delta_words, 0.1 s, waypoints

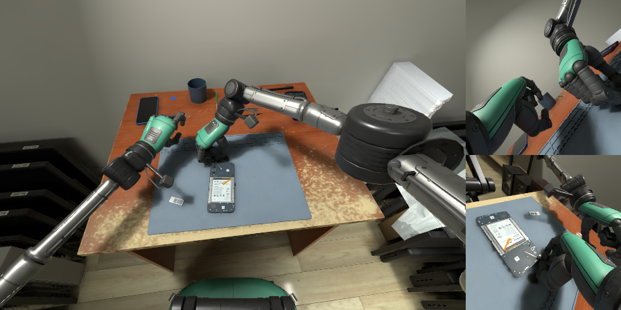R -59 494 348, 6 99 -16, -90 -1 -43, 0, tips 18 36 107, 19 55 109, 6 43 74, -10 40 66, -22 39 60. L -159 433 430, 24 63 73, -37 76 -53, 10, tips 17 -29 107, 18 -65 108, 7 -44 74, -10 -41 65, -21 -40 59. Base. Head 0 44. Camera 1258, 0 80 60, 100 0 0

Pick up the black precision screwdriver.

R right 1 open 1t500502498i500497497m500500497r500500497l501500497 L right 0 tipaway 0 close 1t500499499i500500500m500500500r500500500l500500500 B501500500 E500500
